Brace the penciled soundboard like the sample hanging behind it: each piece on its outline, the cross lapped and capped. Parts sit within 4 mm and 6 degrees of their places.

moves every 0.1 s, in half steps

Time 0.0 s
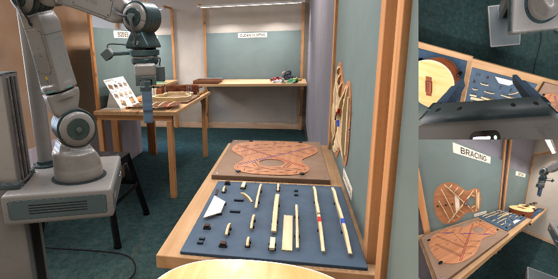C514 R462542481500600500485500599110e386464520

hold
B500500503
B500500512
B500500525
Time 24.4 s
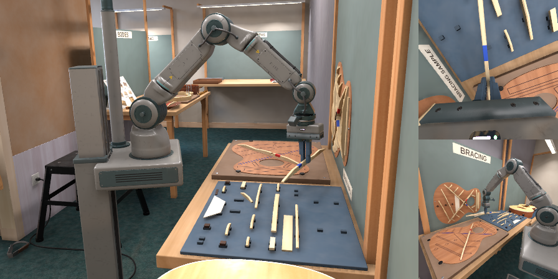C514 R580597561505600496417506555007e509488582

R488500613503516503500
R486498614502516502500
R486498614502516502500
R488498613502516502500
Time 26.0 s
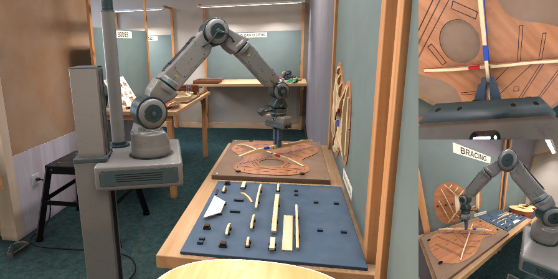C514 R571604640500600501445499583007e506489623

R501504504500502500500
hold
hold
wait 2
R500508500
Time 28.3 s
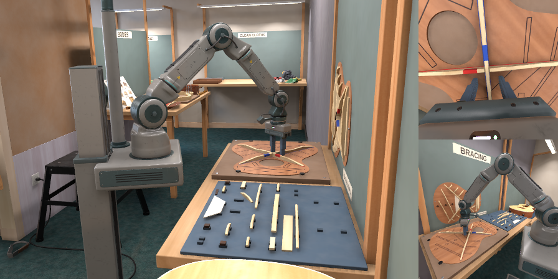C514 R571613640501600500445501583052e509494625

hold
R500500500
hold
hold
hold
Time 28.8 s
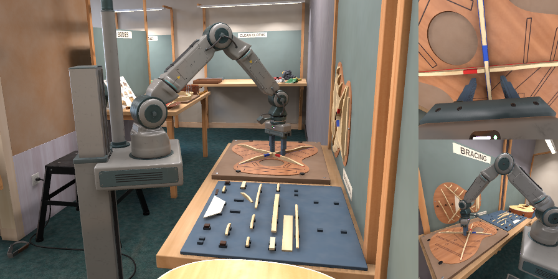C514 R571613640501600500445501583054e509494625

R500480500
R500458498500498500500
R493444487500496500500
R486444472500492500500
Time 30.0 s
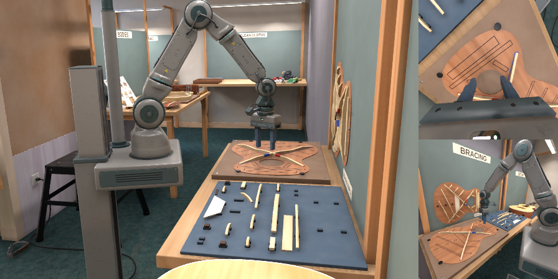C514 R552597603502600500427501568054e492475603

R451500408500486500500
R453500406500486500500
R451500406500484500500
R451500406500484502500e479490468
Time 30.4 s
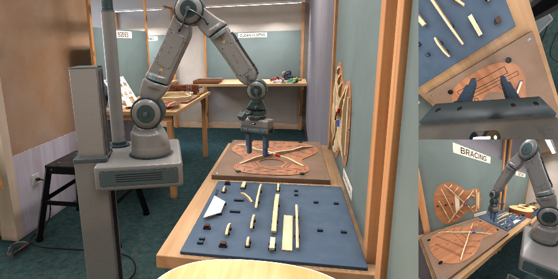C514 R543597585501600501420501561054e486472594

R451500408500486502500e481492469
R453500408500486500500
R453500406498484500500
R453500406498484500500
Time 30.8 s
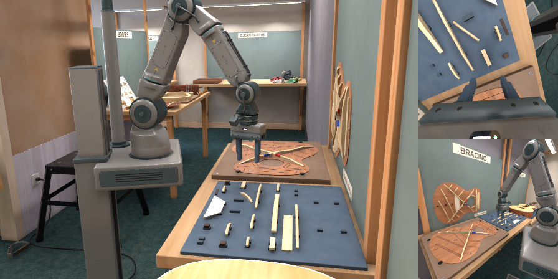C514 R531597562501600501413500550054e482470586

R451500408500484500500
R451500408500484500500
R451500406500486500500
R453502406500486500500
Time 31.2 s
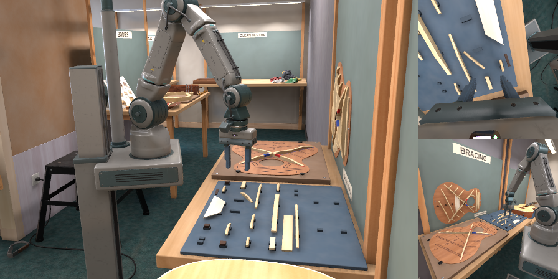C514 R521597542500600501408500540054e478470578

R453502408500484500500
R453502408498484500500
R453502406498484500500
R451502408500486500500
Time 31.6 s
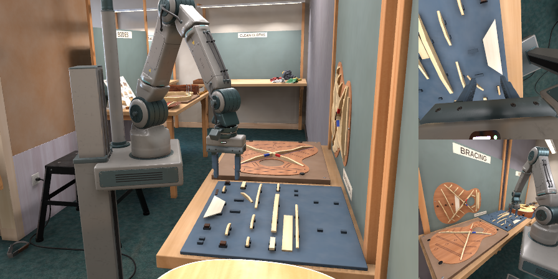C514 R511597522500600501404500529054e476472568

R457504415500486500500
R463506426500488498500
R471508445500490500500
R479506460498494500500
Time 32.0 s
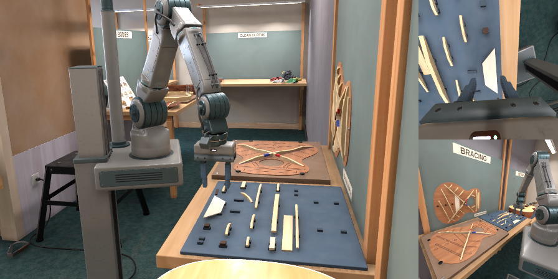C514 R504599509500600501402500522054e474475559

R489504476498496500500
R493502487
hold
hold
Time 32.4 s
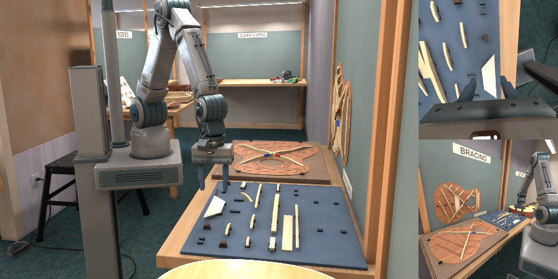C514 R502599506500600500402500520054e474476557

hold
hold
hold
R502514518
R505530534
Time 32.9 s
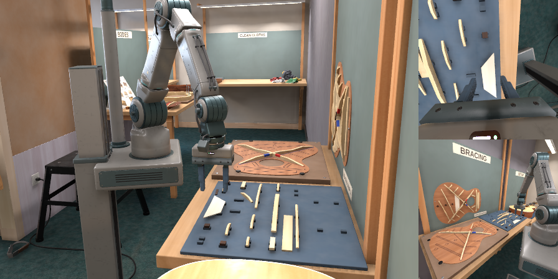C514 R502601508500600500402500520054e474476557

R506540538498500500500
R507542529
R502544518
R502540508
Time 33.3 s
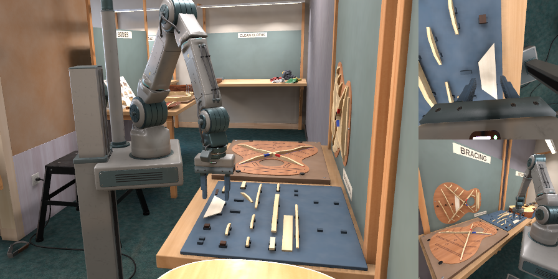C514 R503610513500600500402500520054e478478555

R500534502
R500524502
R498518500
R500512500
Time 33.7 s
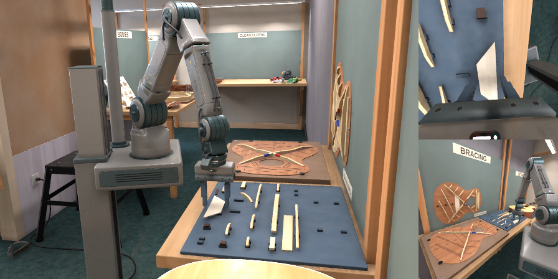C514 R503615513500600500402500520054e480481551

hold
hold
hold
R500500500500500500481
hold
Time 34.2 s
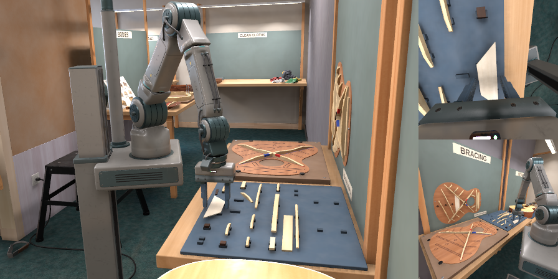C514 R503616513500600500402500520050e481481551

hold
hold
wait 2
R500480500e498488517
R500458500500502500500
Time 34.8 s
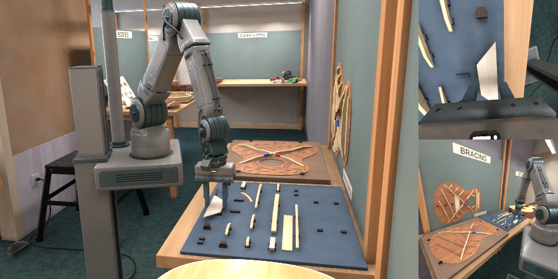C514 R503615513500600500402500520041e481481552

R504444509500508500500
R509440521500514500500
R522444544500520500500
R531452567500526502500
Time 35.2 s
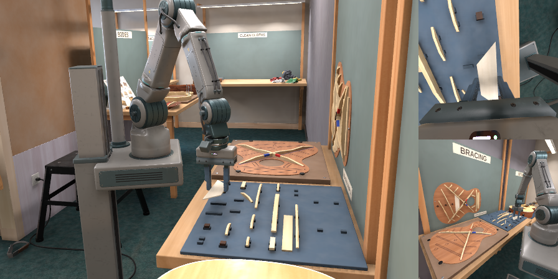C514 R506602518501600499404501529041e477474563

R539466585500528502500
R546480594500530500500
R547492600500532500500
R547496600500532502500
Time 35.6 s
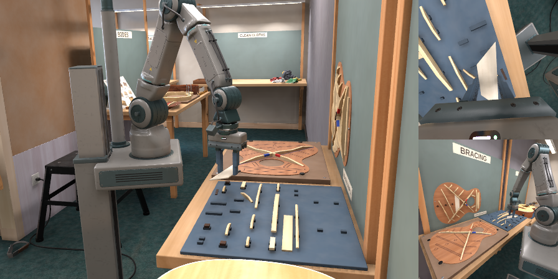C514 R515597538500600499413501550041e477470576

R547498600500530502500
R547500600502530500500
R547500600502532500500
R549498600500532500500
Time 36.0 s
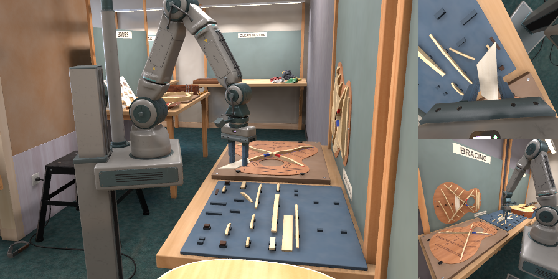C514 R525597559500600500427500568041e479469586

R549500600500532500500
R547500600500532500500
R547500600500532500500
R549500600500532500500
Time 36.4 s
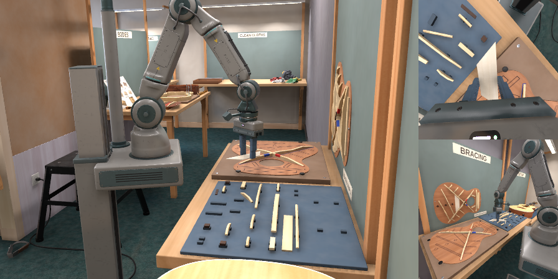C514 R535597581500600499444500583041e483470595

R549500600502532500500
R549500600502530500500
R549498600500530500500
R549500600500532500500
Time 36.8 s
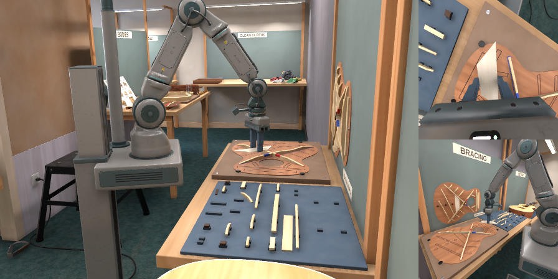C514 R545597603500600500465500594041e488473605

R547500600500532500500
R546500598502532500500
R549500600502530500500e522528561
R549502600500530500500e523532565
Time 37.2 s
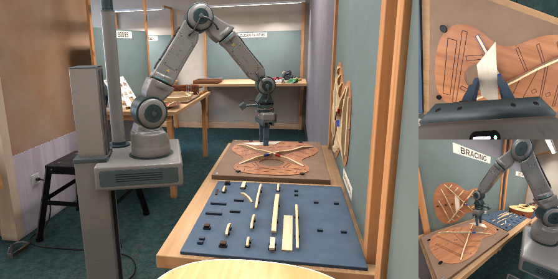C514 R555597624499600501487499599041e493478617

R549508600500532500500
R548516596500532498500
R541524583500528498500
R532530569500522500500
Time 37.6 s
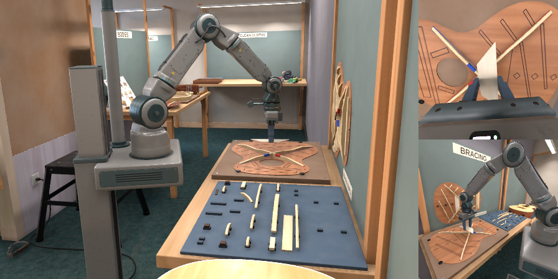C514 R565600645500600500510500600041e498486630

R523530550502516500500
R518526533502512500500
R510516518500508500500
R504510509500504500500
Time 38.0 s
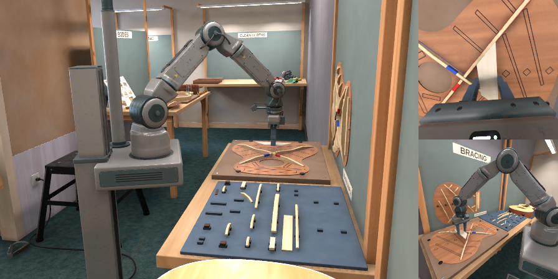C514 R569605653500600500519500598041e502493636

hold
hold
hold
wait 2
R502512500500502498500
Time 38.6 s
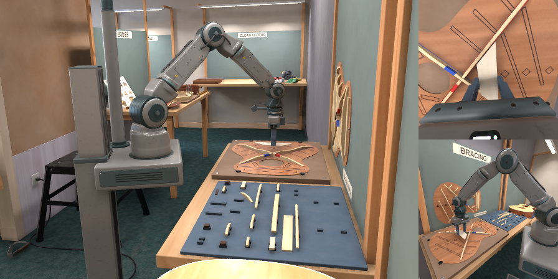C514 R569606653500600501520500598041e502493636

R504522499499502496500
R503528497499500496500
R502526498
R500522498
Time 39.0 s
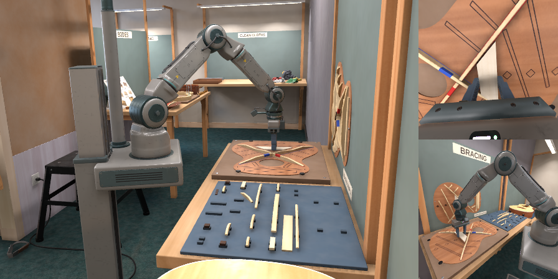C514 R569611653502600500520500598041e504495637

R500520500
R500514500
R500510500
hold
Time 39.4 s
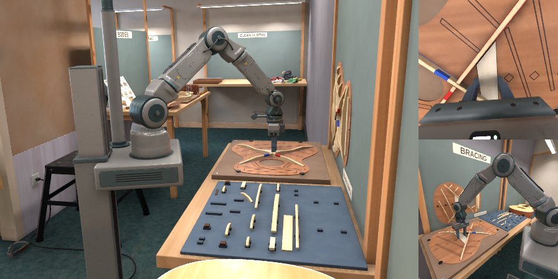C514 R570614653502600500520500598041e505497638

hold
R498504500500500500511
hold
hold
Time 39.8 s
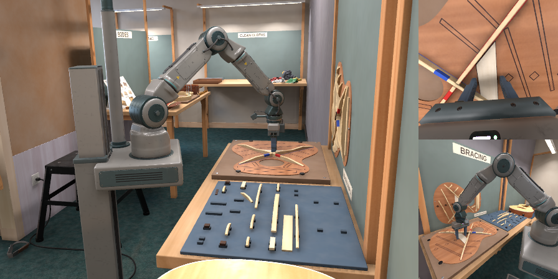C514 R569614653502600500520500598052e505497638

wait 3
R500484500
R500464498
R496444491
R487440476
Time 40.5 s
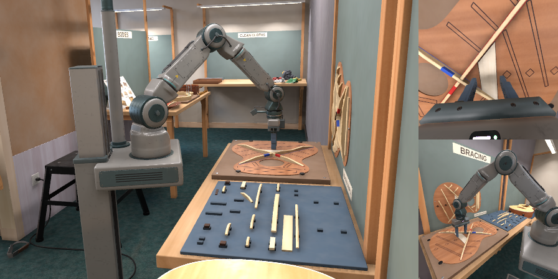C514 R569609653502600500520500598052e502493636

R475444454
R462454433
R455470418
R450482413
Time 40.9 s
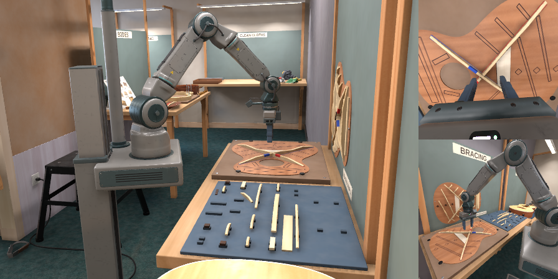C514 R562598639502600500521499598052e495483628

R449492409
R449496409
R449500409500500502500
R449500409
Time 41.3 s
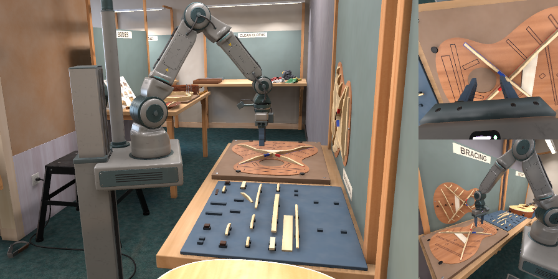C514 R551597620502600501520499598052e489476617

R449500409
R449498409
R449500411
R449500411
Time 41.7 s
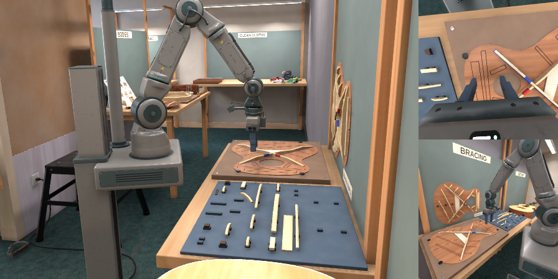C514 R541597600502600501521499598052e484471607

R449500409
R449500409
R449502409
R452506412500500502500
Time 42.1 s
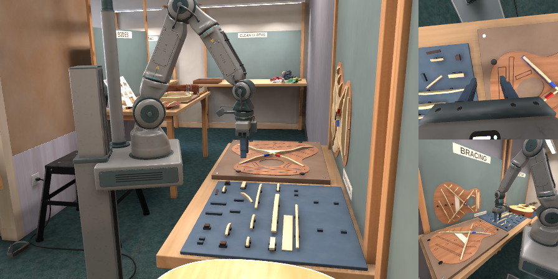C514 R530597581501600501521499598052e480469599

R456508420e501500475
R460512429e505502478
R470512447e508504480
R479512462e508504482
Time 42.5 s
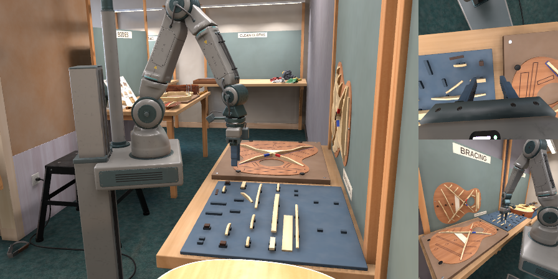C514 R521599566501600501521499598052e480469593

R487510476e506504489
R493506487e505502493
R497502495
hold
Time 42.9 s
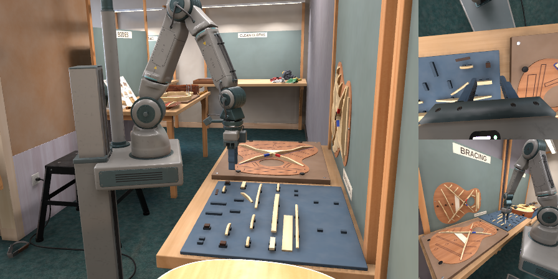C514 R519601562500600501520499598052e481469591

hold
hold
hold
R491512504498500500474
R481524508
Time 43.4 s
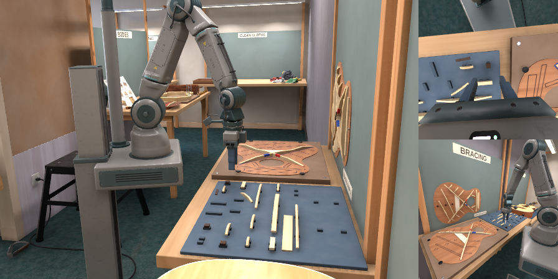C514 R519602562500600500520500598035e481469591

R477532509
R481534506
R486538503
R494538501
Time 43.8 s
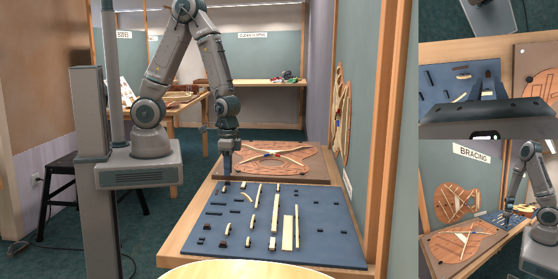C514 R515609564500600500520500598026e486472589

R496532501498502500500
R498524500
R500516502
R500512500
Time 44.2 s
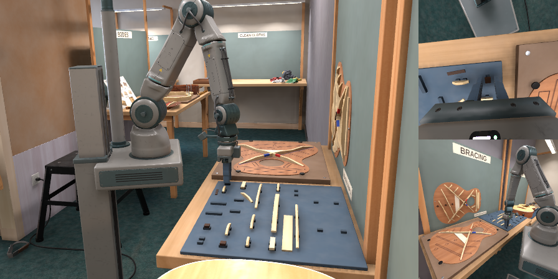C514 R515615564500600499521501598026e491475586

hold
hold
hold
R500500500500500500483
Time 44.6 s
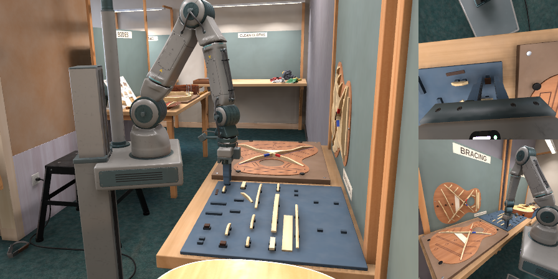C514 R515616564500600499521501598026e492475586

hold
hold
hold
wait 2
R500480498
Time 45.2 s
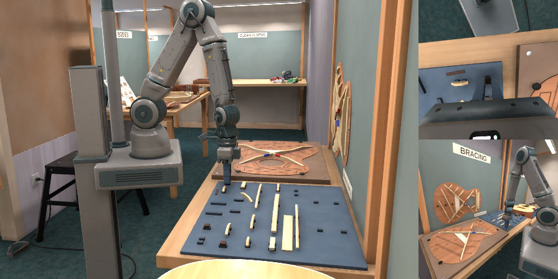C514 R515615564500600499521501598013e492475586

R502460500
R504444509500504500500
R511440520500508500500
R524444542500512500500
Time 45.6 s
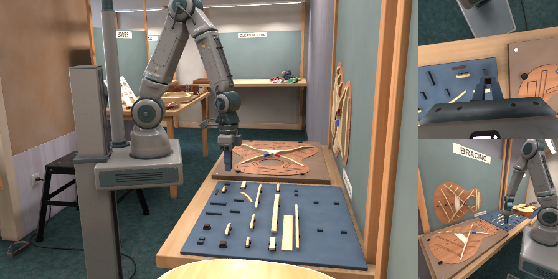C514 R516603567501600499525501597013e482470593

R535452564500514500500
R545468582500516500500
R549480594500518500500
R552492597500518500500
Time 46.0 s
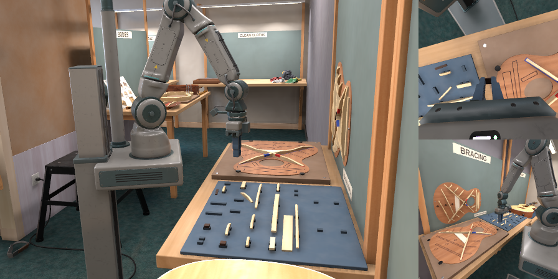C514 R526597585500600499537501593013e477468602

R552496597502518500500
R552500597502518500500
R552500597502518500500
R550500597500518500500
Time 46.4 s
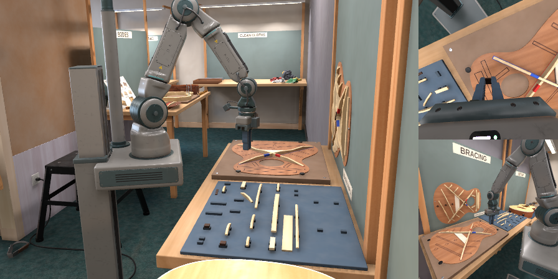C514 R537597606500600499549501587013e481470612

R550500597500518500500
R550500597502518500500
R552500597502518500500
R552500595502518500500
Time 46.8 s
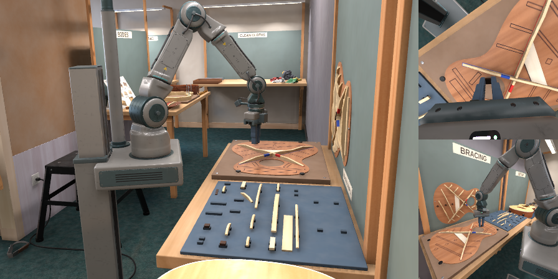C514 R547597627500600500560500580013e485475623

R552502595500518500500
R552502597500518500500
R552500597502518500500
R552500597502518498500
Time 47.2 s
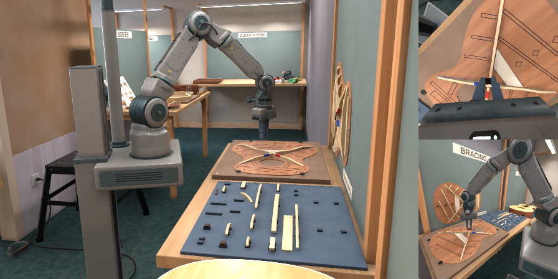C514 R558597648500600500570500571013e490483635

R552502595502518498500
R552508595500518500500e523556558
R551514593500518500500
R543524585502516500500
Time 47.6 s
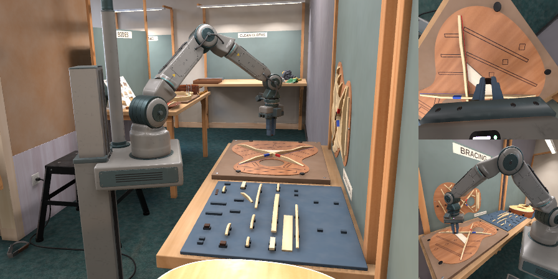C514 R569599668500600500579500561013e495495647

R536528568502514500500
R527528547502510500500
R520526533502506500500
R510518518500504500500
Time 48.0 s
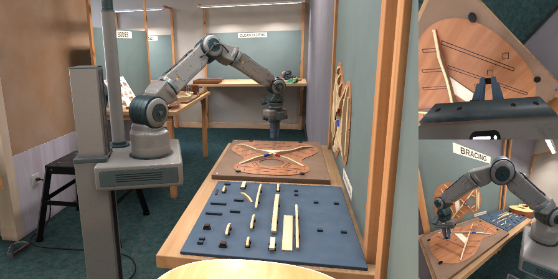C514 R574604678500600501583500556013e500505653

R506510509
R503502503500502498500
hold
hold
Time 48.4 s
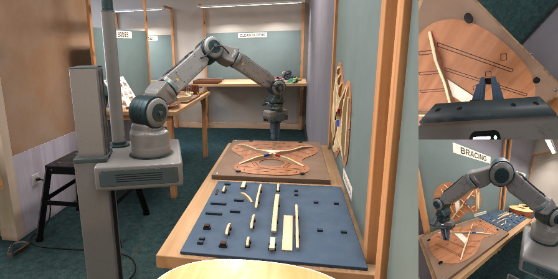C514 R574605679500600500584500555013e501506654

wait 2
R498512500
R498524500500500498500
R498530500
R500526500
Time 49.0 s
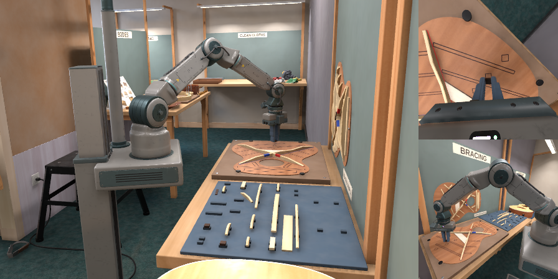C514 R574609679501600500584499555013e501508655

R500522500
R500518500
R500514500
R502510498
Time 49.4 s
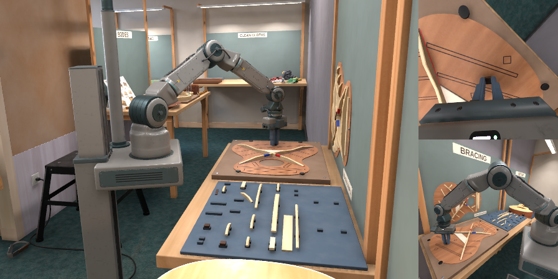C514 R574613679501600500584499555013e502510655

R502506498
hold
hold
R500506498500500500513
hold
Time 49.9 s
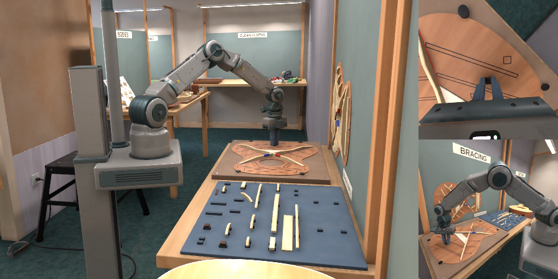C514 R574614679501600500584499555025e502510655

hold
R502502500
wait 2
R502482500
R502460498
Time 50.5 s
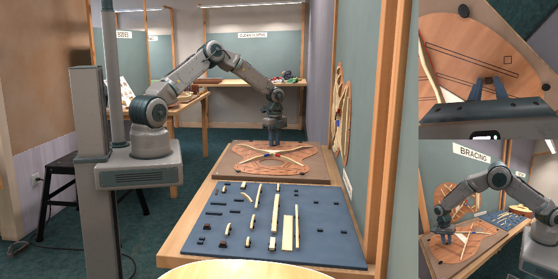C514 R574613679501600500584499555026e502510655

R495444489500502498500
R489440476500504500500
R479446453500508500500
R472456428500510500500
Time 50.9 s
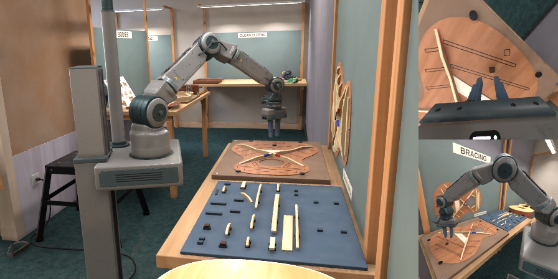C514 R572601674502600500585499552026e498501651

R464470410500510500500
R461482400500510500500
R459492397500512502500
R458496395498512502500e479460462
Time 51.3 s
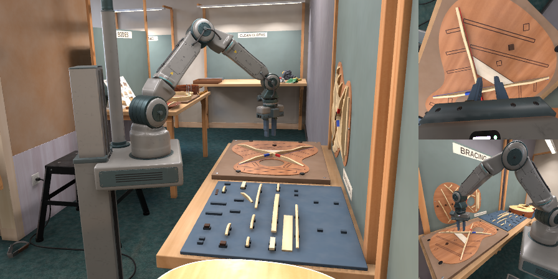C514 R564597653502600501589498545026e492488642

R458498395498510500500e482464463
R459500398500510500500e483466459
R459500397500512500500
R458500395498512500500
